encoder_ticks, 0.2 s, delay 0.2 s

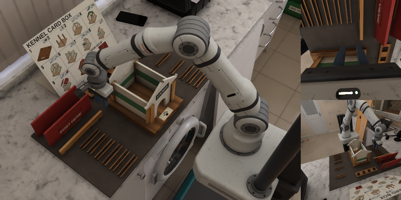R joints -20 33 94 0 54 -67, 591 194 168, -1 0 -100, 100 -6 -1, 28. Torso joints 607. Base. Camera 25 716 1213, 32 -49 -81, -84 -54 0
1821,2421,3119,2054,2657,1289,28,607,0,0,2048

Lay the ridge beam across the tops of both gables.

1795,2560,3013,2048,2617,1318,28,607,0,0,2048
